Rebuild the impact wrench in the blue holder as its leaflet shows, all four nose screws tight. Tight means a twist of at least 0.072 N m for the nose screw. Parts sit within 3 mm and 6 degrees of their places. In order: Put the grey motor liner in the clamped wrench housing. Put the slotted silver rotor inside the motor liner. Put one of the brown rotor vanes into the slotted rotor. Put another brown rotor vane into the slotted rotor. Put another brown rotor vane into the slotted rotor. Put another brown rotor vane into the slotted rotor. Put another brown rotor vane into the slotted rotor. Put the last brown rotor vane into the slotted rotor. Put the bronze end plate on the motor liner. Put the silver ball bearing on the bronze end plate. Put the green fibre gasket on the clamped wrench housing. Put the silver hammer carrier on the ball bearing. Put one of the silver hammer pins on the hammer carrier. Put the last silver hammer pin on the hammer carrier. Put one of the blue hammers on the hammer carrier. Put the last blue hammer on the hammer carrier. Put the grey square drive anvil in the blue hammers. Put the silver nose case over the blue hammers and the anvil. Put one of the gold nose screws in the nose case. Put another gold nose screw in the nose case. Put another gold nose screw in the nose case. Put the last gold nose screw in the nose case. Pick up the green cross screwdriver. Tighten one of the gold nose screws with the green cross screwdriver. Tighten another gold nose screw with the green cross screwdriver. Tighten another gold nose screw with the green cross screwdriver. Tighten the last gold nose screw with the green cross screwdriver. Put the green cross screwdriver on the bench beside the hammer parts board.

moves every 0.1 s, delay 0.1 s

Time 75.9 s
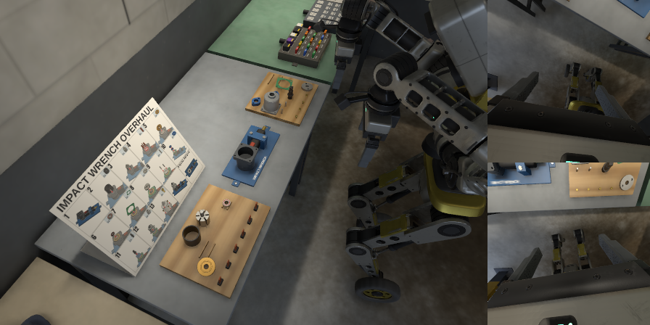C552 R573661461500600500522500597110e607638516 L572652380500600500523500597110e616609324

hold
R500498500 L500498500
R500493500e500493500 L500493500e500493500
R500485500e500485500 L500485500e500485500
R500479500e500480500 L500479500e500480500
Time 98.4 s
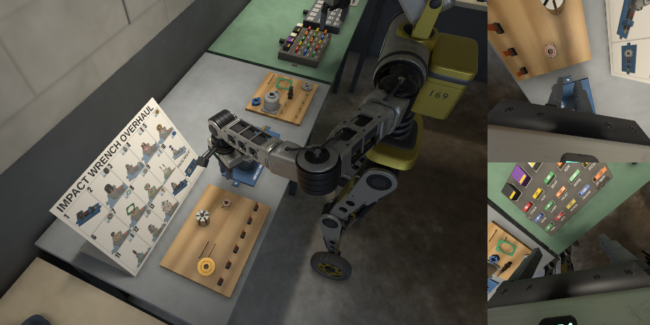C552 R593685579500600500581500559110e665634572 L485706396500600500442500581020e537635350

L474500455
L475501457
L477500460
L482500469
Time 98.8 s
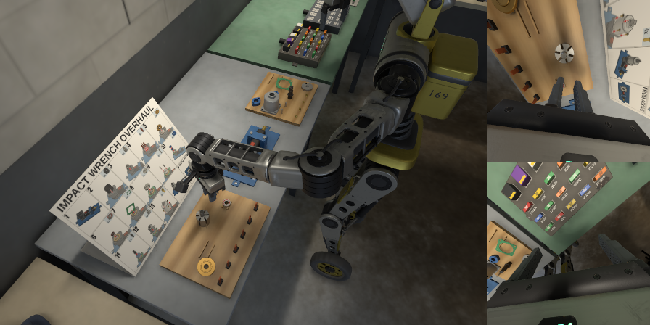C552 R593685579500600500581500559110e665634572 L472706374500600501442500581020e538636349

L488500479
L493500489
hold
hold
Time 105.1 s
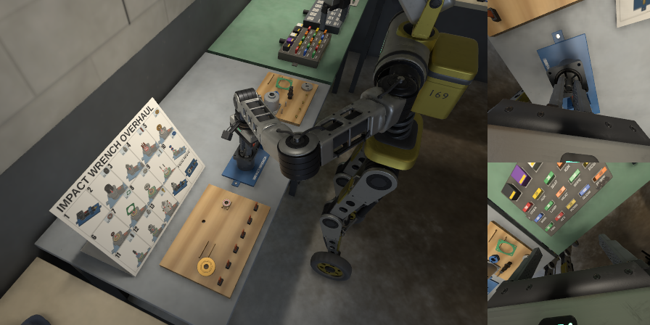C552 R593685579500600500581500559110e665634572 L501709424500600499442501581017e529636360

L501482498500499500500
L503479486500495500500
L505480472500491500500
L507487460500487500500
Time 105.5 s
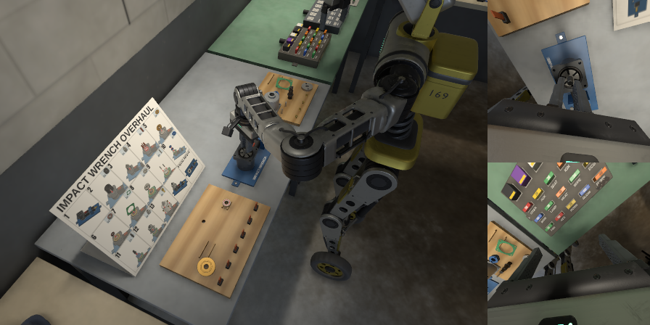C552 R593685579500600500581500559110e665634572 L502701419500600499438500578017e534634354

L509496454500484500505
L509500452500483500500
L509501451500483500500
L509501452500483500500
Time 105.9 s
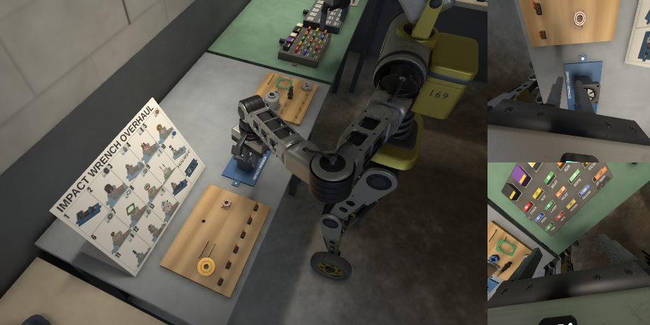C552 R593685579500600500581500559110e665634572 L506699399500600500421500561022e550634339

L509504454500484500500
L507516464500488499500
L505528477500492499500
L502528489500496500503
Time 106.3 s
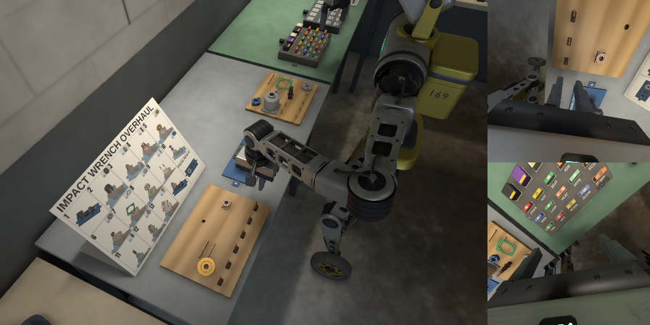C552 R593685579500600500581500559110e665634572 L509704381500600500410500543022e561634333

L500521496
L500511500500500500496
hold
hold
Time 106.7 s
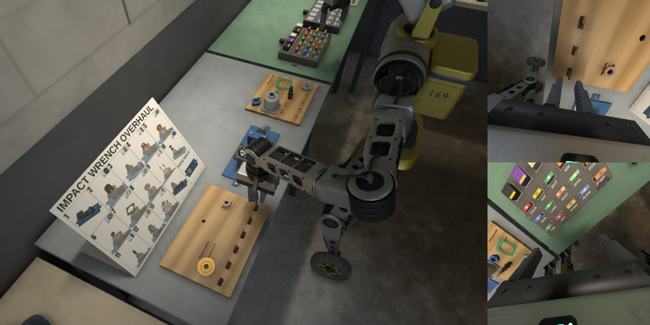C552 R593685579500600500581500559110e665634572 L509712379500600500409500540020e560634334

hold
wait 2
L500507500500501500491
L500514500
L500516500500501500500
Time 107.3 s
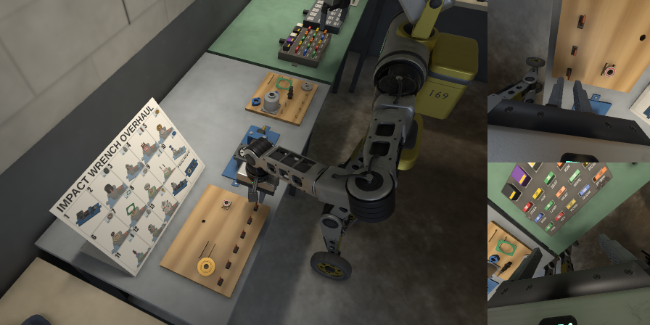C552 R593685579500600500581500559110e665634572 L509714379500600500409500541010e559634334

L500513500
L500507500
hold
hold
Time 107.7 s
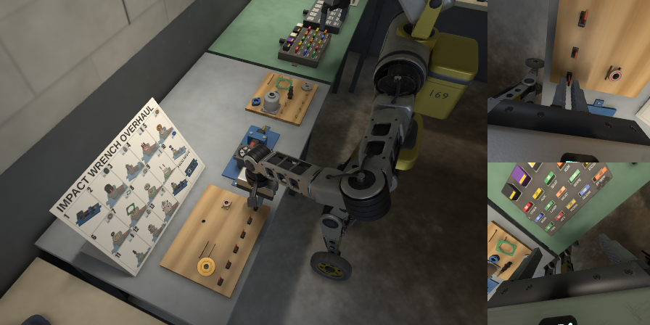C552 R593685579500600500581500559110e665634572 L509718379500600500409500542011e558634335

L500500500500500500489
hold
hold
hold
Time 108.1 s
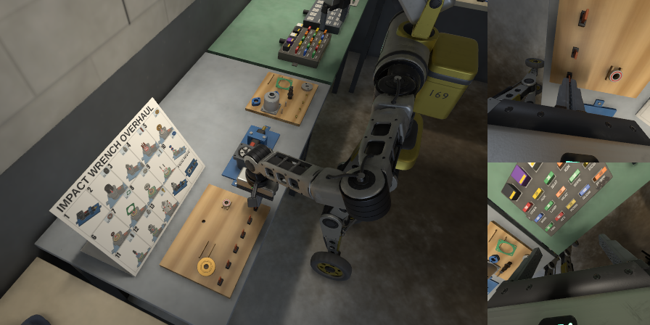C552 R593685579500600500581500559110e665634572 L509718379500600500409500542002e558634335

L500499500
L500494500
L500487500
L500483500
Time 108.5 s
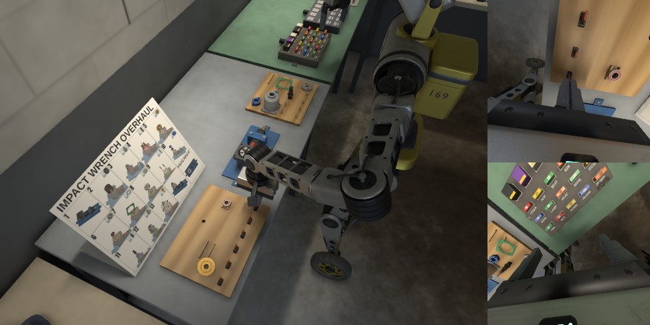C552 R593685579500600500581500559110e665634572 L509716379500600500409500542002e559634334

L500479500
L500470500
L500462501
L499460507
